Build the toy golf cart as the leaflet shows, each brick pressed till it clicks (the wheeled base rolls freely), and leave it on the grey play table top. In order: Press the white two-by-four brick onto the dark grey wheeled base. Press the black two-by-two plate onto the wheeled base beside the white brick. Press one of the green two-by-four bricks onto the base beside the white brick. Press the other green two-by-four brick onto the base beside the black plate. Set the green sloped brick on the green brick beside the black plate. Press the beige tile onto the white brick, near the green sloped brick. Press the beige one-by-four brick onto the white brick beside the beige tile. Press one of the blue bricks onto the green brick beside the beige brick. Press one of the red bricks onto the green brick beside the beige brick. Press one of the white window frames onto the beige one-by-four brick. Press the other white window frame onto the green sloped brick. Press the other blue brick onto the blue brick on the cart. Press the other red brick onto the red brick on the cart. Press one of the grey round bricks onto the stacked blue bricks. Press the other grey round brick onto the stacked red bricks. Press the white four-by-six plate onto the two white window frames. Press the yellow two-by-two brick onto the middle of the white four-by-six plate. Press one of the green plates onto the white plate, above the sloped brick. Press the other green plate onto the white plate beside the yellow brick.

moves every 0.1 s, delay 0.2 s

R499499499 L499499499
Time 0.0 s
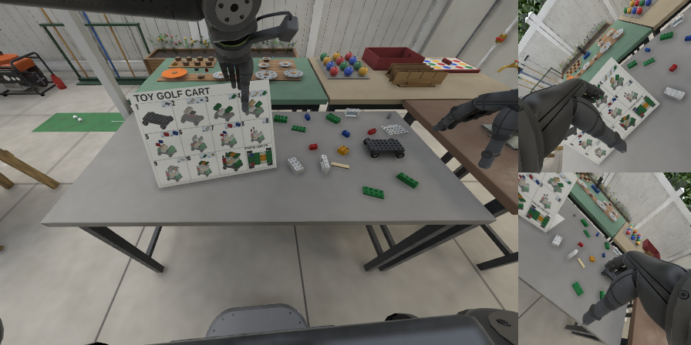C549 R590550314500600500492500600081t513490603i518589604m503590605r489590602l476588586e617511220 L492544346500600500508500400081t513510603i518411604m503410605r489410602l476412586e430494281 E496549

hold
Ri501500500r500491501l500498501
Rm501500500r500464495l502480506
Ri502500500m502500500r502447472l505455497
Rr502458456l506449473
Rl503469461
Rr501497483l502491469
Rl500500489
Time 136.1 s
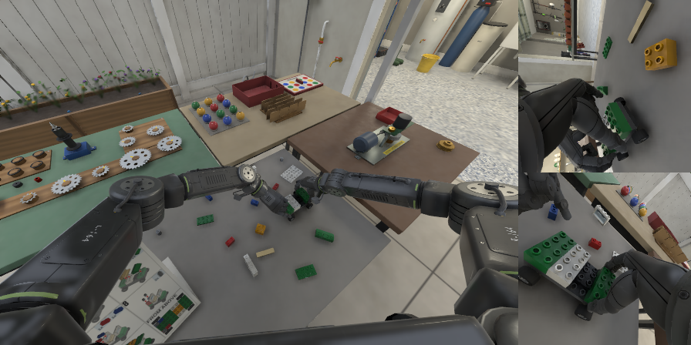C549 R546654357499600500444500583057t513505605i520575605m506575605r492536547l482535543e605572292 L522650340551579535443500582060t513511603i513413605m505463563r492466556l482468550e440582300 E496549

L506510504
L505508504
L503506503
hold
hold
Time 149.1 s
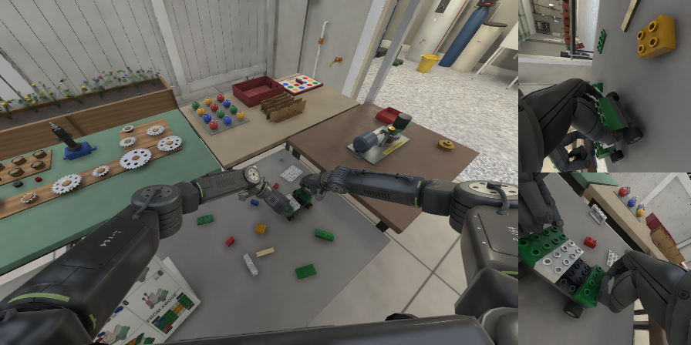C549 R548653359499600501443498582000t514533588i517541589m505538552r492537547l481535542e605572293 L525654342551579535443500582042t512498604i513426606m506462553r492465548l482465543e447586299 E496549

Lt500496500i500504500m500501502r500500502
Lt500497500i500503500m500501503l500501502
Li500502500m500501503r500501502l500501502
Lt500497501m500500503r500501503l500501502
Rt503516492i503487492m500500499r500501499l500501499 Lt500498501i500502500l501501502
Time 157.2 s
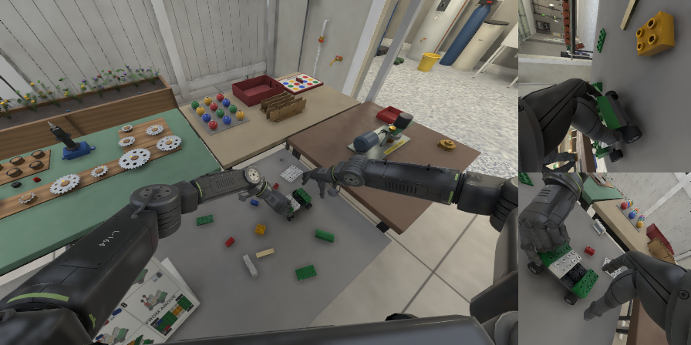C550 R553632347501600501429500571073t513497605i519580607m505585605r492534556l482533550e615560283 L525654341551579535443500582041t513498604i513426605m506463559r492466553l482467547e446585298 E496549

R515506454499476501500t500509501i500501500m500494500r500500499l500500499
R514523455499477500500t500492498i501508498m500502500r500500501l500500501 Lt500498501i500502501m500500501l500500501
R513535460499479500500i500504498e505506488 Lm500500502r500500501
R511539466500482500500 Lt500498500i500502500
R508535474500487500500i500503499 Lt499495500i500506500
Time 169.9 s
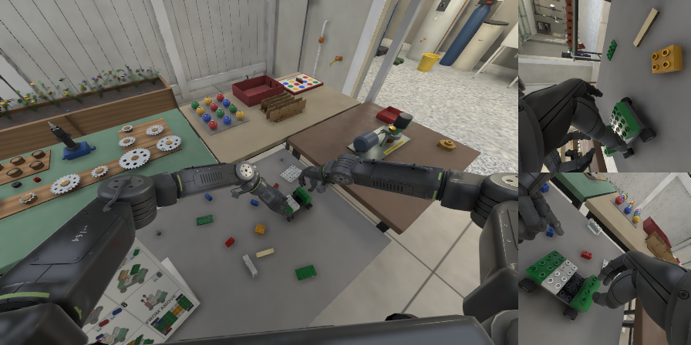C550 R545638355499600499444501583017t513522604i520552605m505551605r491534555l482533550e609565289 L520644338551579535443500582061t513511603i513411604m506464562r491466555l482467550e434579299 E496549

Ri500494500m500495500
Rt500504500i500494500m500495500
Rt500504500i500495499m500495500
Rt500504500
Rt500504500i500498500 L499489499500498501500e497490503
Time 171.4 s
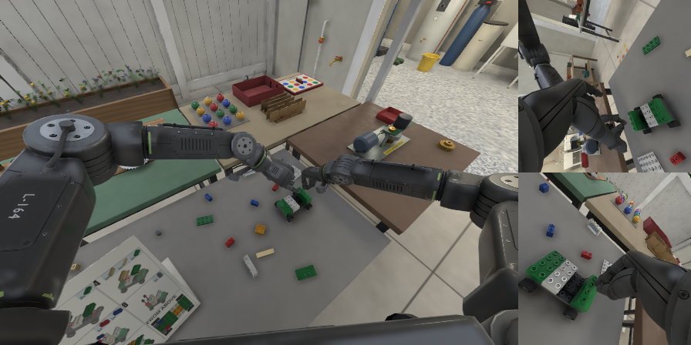C550 R545639355499600499444501583000t513536604i520541605m506541605r491534553l482533548e609565289 L520602338528586543417500555061t513511603i513411604m506464562r491466555l482467550e427539303 E496549

Rt500502499i499498499m499499499r500500498 L496437497495483503500e504445483
Rm499499500r500501498l500501499 L490444496494483502500e499451480
L481453494494482502500
L470464492494482501500
L460474488494482501500
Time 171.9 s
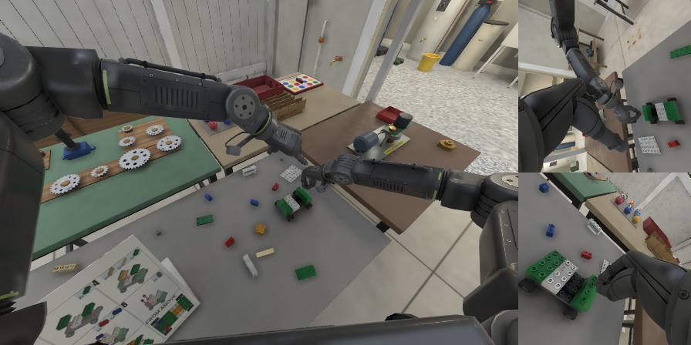C550 R545638355499600499444501583000t513535604i520541605m505541605r492535550l482533546e609565289 L517577337514590541405500532061t513511603i513411604m506464562r491466555l482467550e427514295 E496549

Rm501498499 L450484486494483501500
L443492484494483501500
L438497483494483501500
L436499482494482501500e454498464
L436500482494482501500e450510465
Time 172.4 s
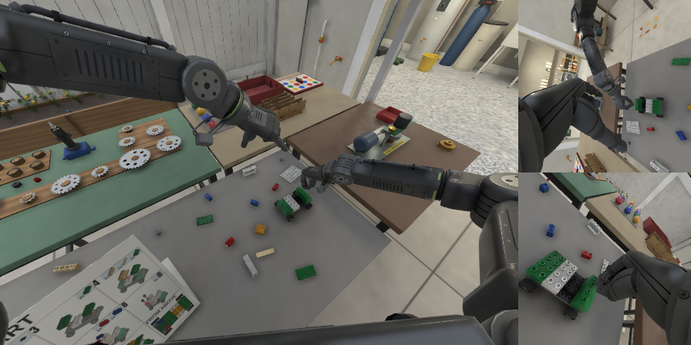C550 R545638355499600499444501583000t513535604i520541605m506541605r492535550l482534546e609565289 L499570332504593536400501508061t513511603i513411604m506464562r491466555l482467550e413504281 E496549

L436500482494482500500e446522465
L435500483494483500500e445533464
L435500483494483500500e447542462
L435501483494482500500e452545459
L435500483494482500500e457549457
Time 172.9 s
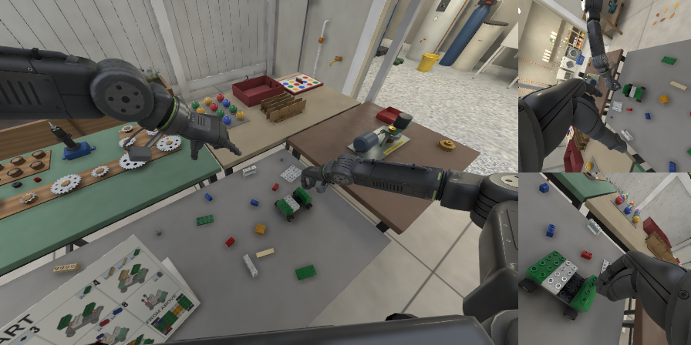C550 R545639355499600499444501583000t513535604i520541605m506541605r492535550l482534546e609565289 L468570324495596527402501479061t513511603i513411604m506464562r491466555l482467550e390513264 E496549

L434500483494482499500e465547455
L434500483494482499500e472543453
L434501483494482499500
L435501483494482499500
L435500483494482498500
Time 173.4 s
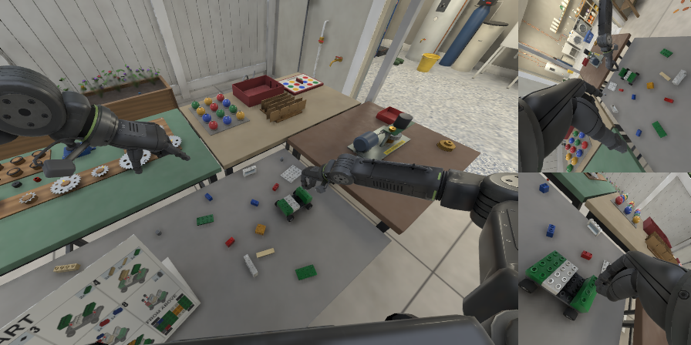C550 R545638355499600499444501583000t513535604i520541605m506541605r492535550l482534546e609565290 L443569317493598518410501456061t513511603i513411604m506464562r491466555l482467550e375533244 E496549

L435500483494482498500
Rm499499499 L434500482495483497500
L434501482495483497500
L435502482495482497500
L437504483495482497500e503517472
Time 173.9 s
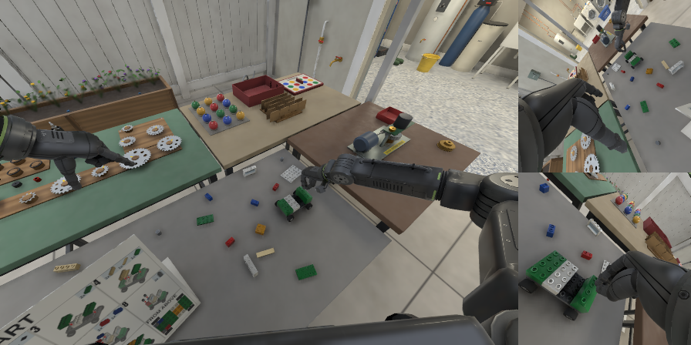C549 R545638355499600499444501583000t513535604i520541605m505541605r492535550l482534546e609565290 L413569309495600508426501432061t513511603i513411604m506464562r491466555l482467550e372552226 E496549

L445511485495482497500e504510475
L458522488496483497500e504503475
L473529492497486498500e504501478
L487531495498491499500e503498483
R501499499 L495524498e502498490
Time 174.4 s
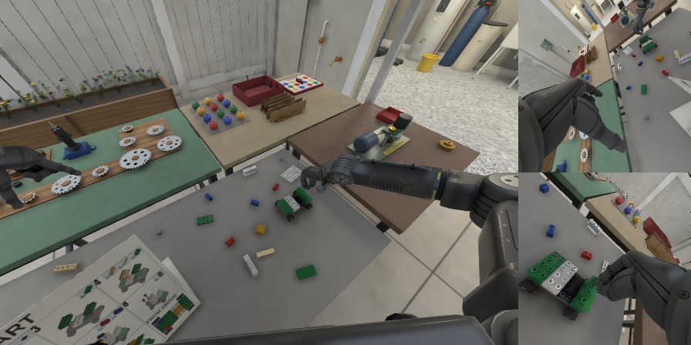C549 R546638355499600499444501583000t513535604i520541605m505541605r492535550l482534546e609565290 L393574303500600501444501417061t513511603i513411604m506464562r491466555l482467550e374558215 E496549

Le501498496
L500505499
hold
hold
hold
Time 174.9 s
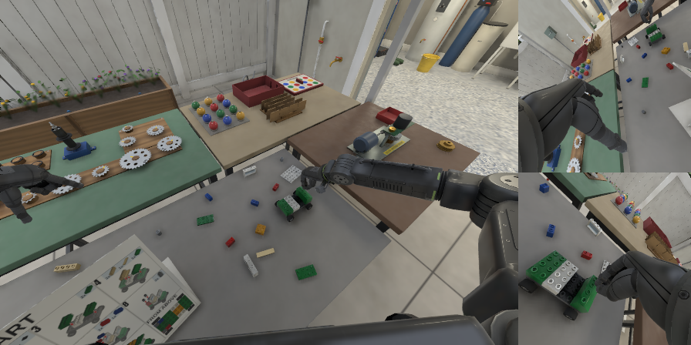C549 R546639355499600499444501583000t513535604i520541605m505541605r492535550l482534546e609565290 L390583303500600500449500414061t513511603i513411604m506464562r491466555l482467550e374558212 E496549

hold
L501499499
L502499499
hold
L502499499
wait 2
Rt500502500i500501501m500498499
Rt500492502i502512503m499494493r500500501
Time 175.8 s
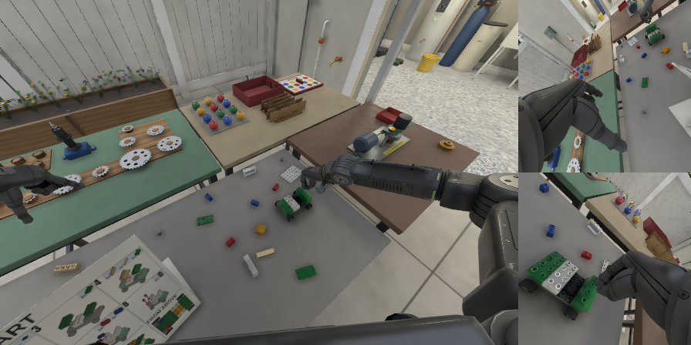C549 R546639355499600499444501583000t513535604i520542605m505541605r492535550l482534546e609565290 L391583302500600500449500414061t513511603i513411604m506464562r491466555l482467550e374558212 E496549

Rt499477503i500527503m499490479r500500502l500500501
Rt498462500i495536500m501493466r500499503
Rt501467498i494533497m501501470r500499504l500499502
Rt501478497i495522496r500499503l500499503
Rt501488498i496513496r500500502
Rm500502497
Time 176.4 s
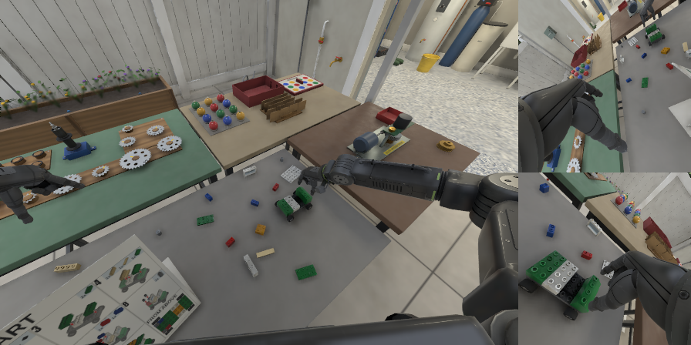C549 R546639355499600499444501583046t512498605i516579607m505534568r492534554l482533548e609565290 L391583302500600500449500414061t513511603i513411604m506464562r491466555l482467550e374557212 E496549

Rm500502497
Rm500501498
B498503500
B494511500
B488522500
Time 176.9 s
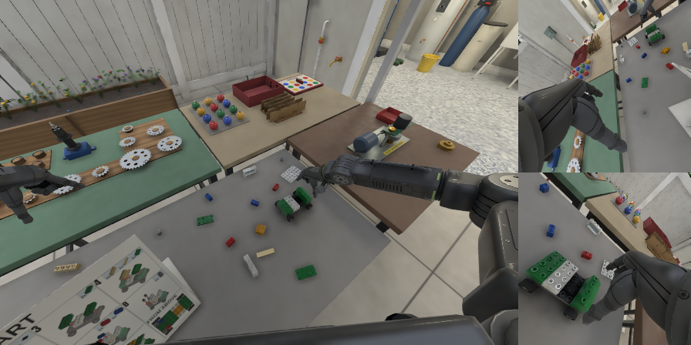C550 R545639355499600499444501583060t513490603i513588604m505537563r492534555l482533549e609565290 L391583302500600500449500414061t513511603i513411604m506464562r491466555l482467550e374558212 E496549

B481533500
B475543501
B471550501
B469555501
B468556500
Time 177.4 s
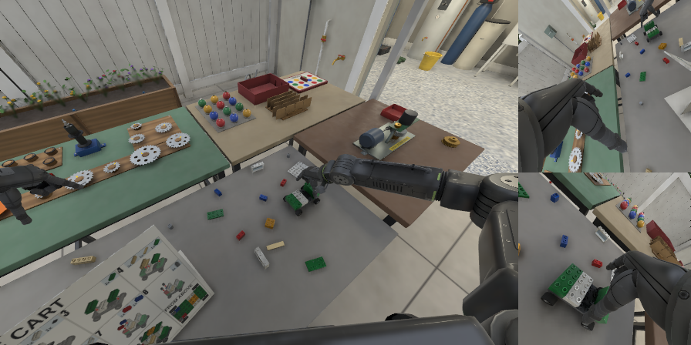C550 R545639355499600499444501583060t513490603i513588604m505537563r492534555l482533549e606565287 L390582302500600500449500414061t513511603i513411604m506464562r491466555l482467550e371558209 E496549

B469555500
B471551500
B474545501
B479536501
B485526501
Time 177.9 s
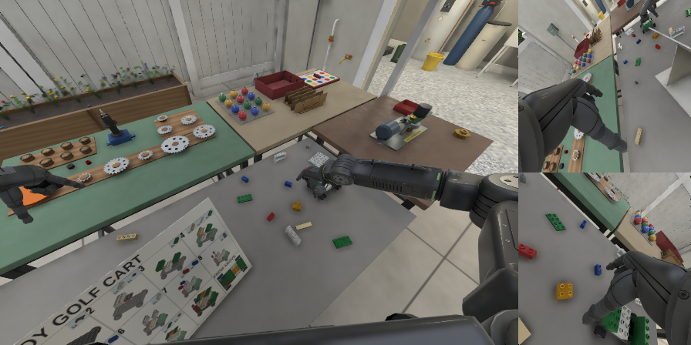C549 R546639356500600499444501583060t513490603i513588604m505537563r492534555l482533549e608565289 L391583303500600500449500414061t513511603i513411604m506464562r491466555l482467550e373557211 E496549

B492514500
hold
hold
hold
hold
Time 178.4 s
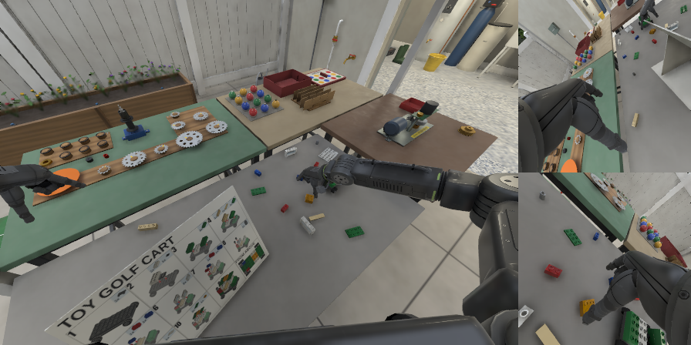C549 R546639356499600499444501583060t513490603i513588604m505537563r492534555l482533549e610565290 L391583303500600500449500414061t513511603i513411604m506464562r491466555l482467550e375557213 E496549

hold
hold
hold
hold
hold
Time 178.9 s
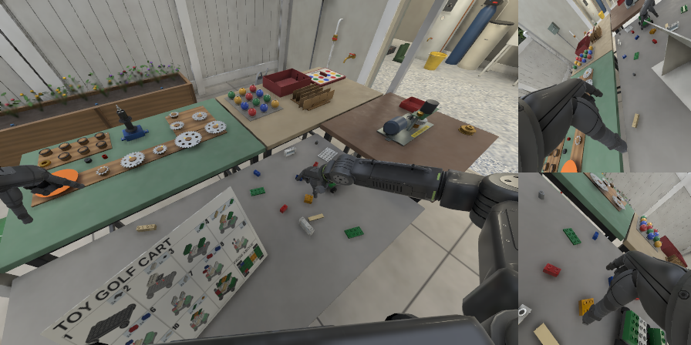C549 R546639355500600499444501583060t513490603i513588604m505537563r492534555l482533549e610565290 L391583303500600500449500414061t513511603i513411604m506464562r491466555l482467550e375558212 E496549

hold
hold
hold
hold
hold
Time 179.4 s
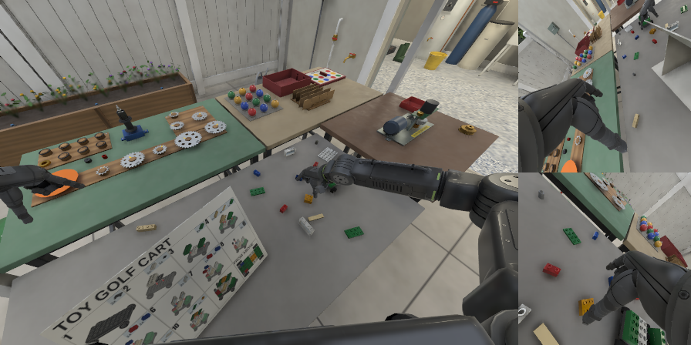C549 R546639355499600499444501583060t513490603i513588604m505537563r492534555l482533549e609565290 L391583302500600500449500414061t513511603i513411604m506464562r491466555l482467550e374558212 E496549

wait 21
R509506490500504500500t500507501i500495501
R518514481501509500500t500511498i500490497
R527521472501514500500t500514492i500488491
R530524468501515500500t500512487i500491488
R530524469500515500500t500510489i500491489
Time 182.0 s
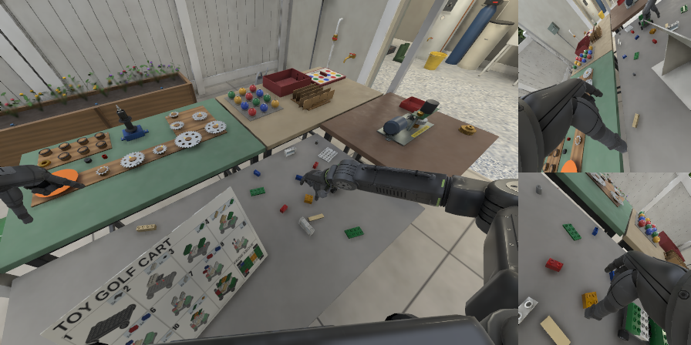C550 R550643350499600499451500587042t513502602i513575602m505537563r492534555l482533549e613567285 L391583302500600500449500414061t513511603i513411604m506464562r491466555l482467550e375558212 E496549

R527522473500513499500t500510493i500490494
R521518478500511499500t501510497i501490497
R515513483501508500500t500507498i501495498m500500499r500500499
R510508489500505500500t500499500i500499500m500500499r500499500
Rt500500501i500499501m499500500r500500501
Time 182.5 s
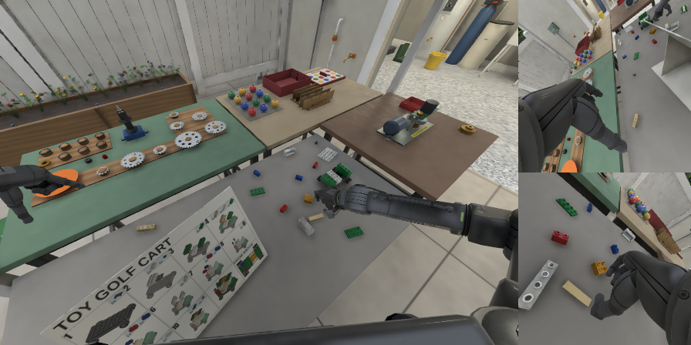C549 R561652340500600500468500595019t514517590i514562591m505537562r492534555l482533549e618571275 L391583303500600500449500414061t513511603i513411604m506464562r491466555l482467550e374557212 E496549

Rm500500501r500500501
Rt500503500i501495499m501500500r500500499
Rt501512496i502487495m501500498r500500498l500501498
Rt500501500i500501500m499500500r499500500l500500501
Rm499500501r500500501
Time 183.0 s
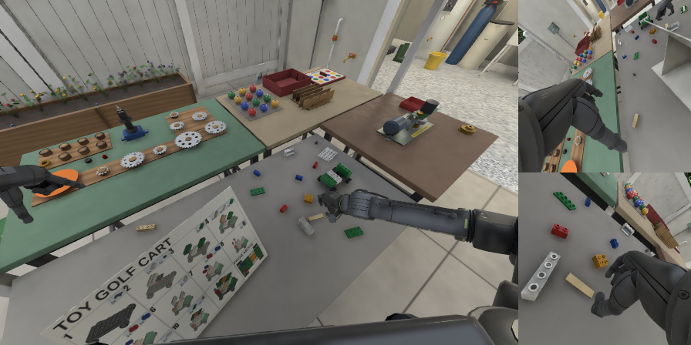C549 R562653339500600500470500595009t514523589i515553589m506537561r492534555l482533549e619571274 L391583303500600500449500414061t513511603i513411604m506464562r491466555l482467550e374557212 E496549

R501499500i499507502m500500501
hold
hold
hold
R496511497501501500500
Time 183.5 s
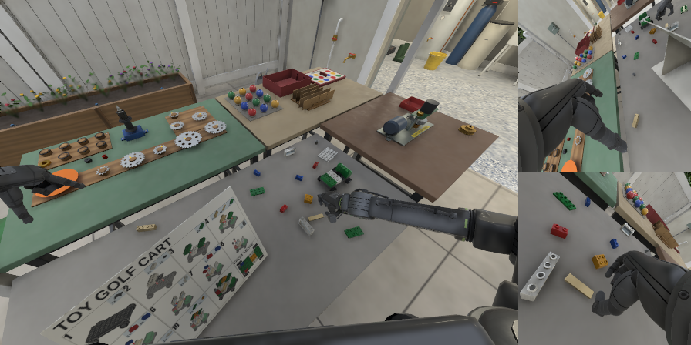C549 R562653339500600500470500595017t514519591i514560591m505537562r492534556l482533550e619571274 L391583303500600500449500414061t513511603i513411604m506464562r491466555l482467550e374557212 E496549

R492521496
R489527495
R490525495
R492521496
R495517497
R498514498
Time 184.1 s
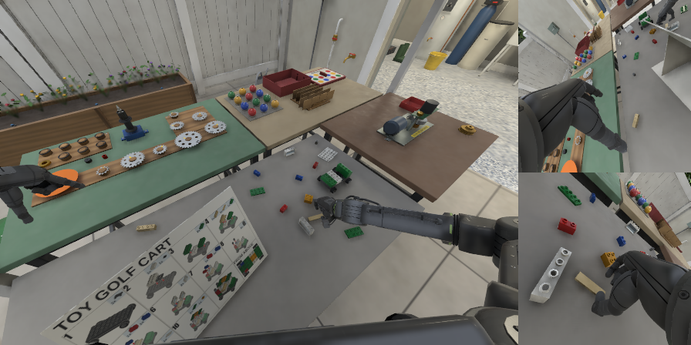C549 R558662337500600500470500596017t514519591i514560591m505537562r492534556l482533550e615577276 L391583303500600500449500414061t513511603i513411604m506464562r491466555l482467550e374557212 E496549

R500511498
R500507499
hold
hold
Rt501503500i500498501
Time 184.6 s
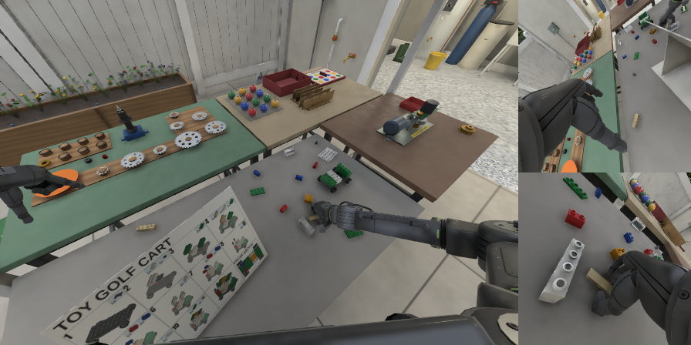C549 R558666337500600501471499596017t513519590i514560591m505537562r492534556l482533550e614580276 L391583303500600500449500414061t513511603i513411604m506464562r491466555l482467550e374558213 E496549

Rt501505500i500496501
hold
Ri500496501
Ri500496501
Rt500501500i500496501
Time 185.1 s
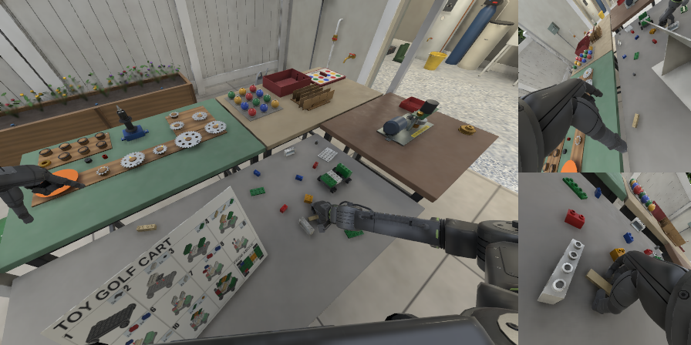C549 R558666338500600501471499596011t514523590i514557591m505537562r492534556l482533550e614580276 L391583303500600500449500414061t513511603i513411604m506464562r491466555l482467550e374557212 E496549

Rt500502500i500496500
Rt500503500i500496500
Rt500503500i500496501
Rt500503500i500496501
Rt500500499i500499499r500500499l501500499
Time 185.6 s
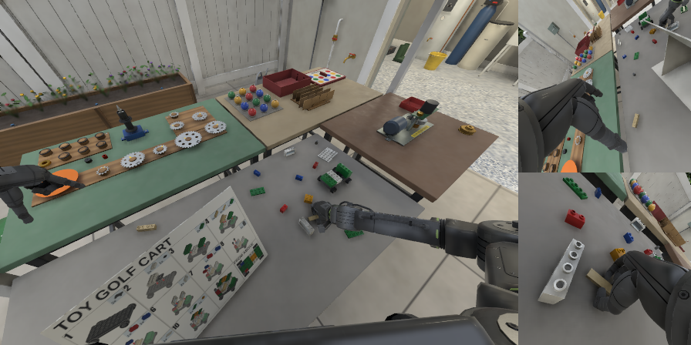C549 R558666337500600501471499596006t514525590i515552591m505536562r492534556l482533550e614580276 L391583303500600500449500414061t513511603i513411604m506464562r491466555l482467550e374557212 E496549

Rt501502498i501498498m500500498r500500498l501500498
Rm500500497r500500497
Rt500504499i500497499l501500498
Rt500503500i500497500m500500497r500500498l500500498
hold
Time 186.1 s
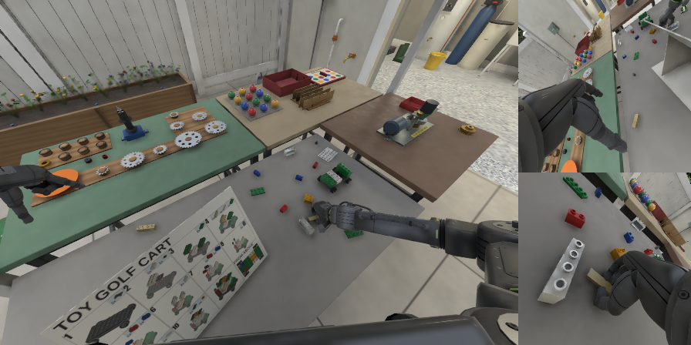C549 R558667337500600501471499596005t515526589i515551590m505536559r492534553l483533548e614580276 L391583303500600500449500414061t513511603i513411604m506464562r491466555l482467550e374557212 E496549

Rm500500497r500500498l500500498
hold
R501499499500501500500t501503499i501496499m500500497r500500498l500501498
R501487500500504500500e503492502
R502474503500508500500
R502466511500514500500t500504499m500501499r500501499l500501499
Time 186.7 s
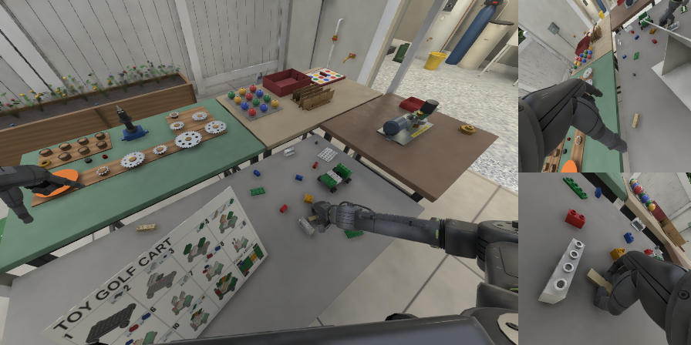C549 R558666337500600500472499596005t515526590i515550591m505537555r492533550l482533545e614580276 L391583303500600500449500414061t513511603i513411604m506464562r491466555l482467550e374557212 E496549

R500467519500519500500
R500473529500522500500
R499478536500523499500
R500481540500523499500i500496498r499501499
R501482541500523500500
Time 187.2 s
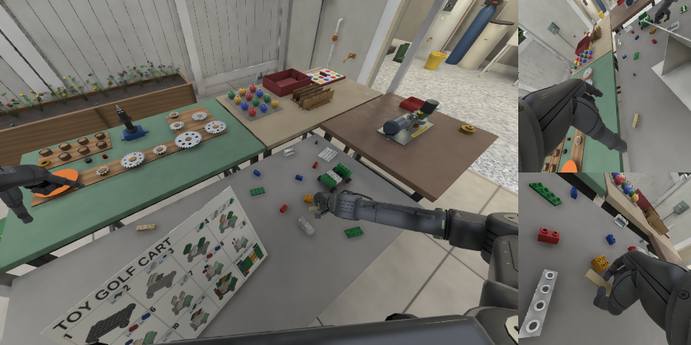C549 R558653347500600500499500600005t515526590i516550591m505538554r492534549l482534544e613577281 L391583303500600500449500414061t513511603i513411604m506464562r491466555l482467550e374557213 E496549

R504483539501523500500
R508486537501523500500e478501523
R512488534501523499500
R517491532500523499500
R522494529500523500500
